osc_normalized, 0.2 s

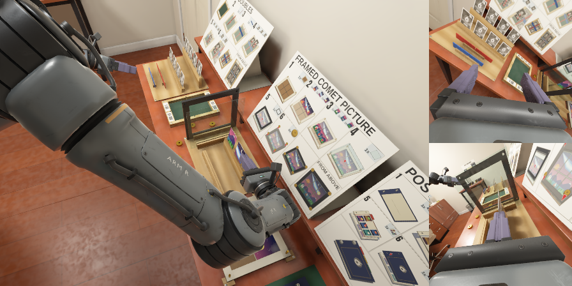R 436 -274 96, 38 92 -14, 89 -40 -22, 0. L 394 327 172, 80 -26 -53, -8 -94 34, 94. Base. Camera 19 -565 807, 43 45 -78, 71 -70 -1

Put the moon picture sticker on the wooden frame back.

[0.007, -0.010, 0.060, 0.001, 0.011, -0.007, 1.00, 0.000, 0.000, 0.000, 0.000, 0.000, 0.000, -1.00, 0.000, 0.000, 0.000]
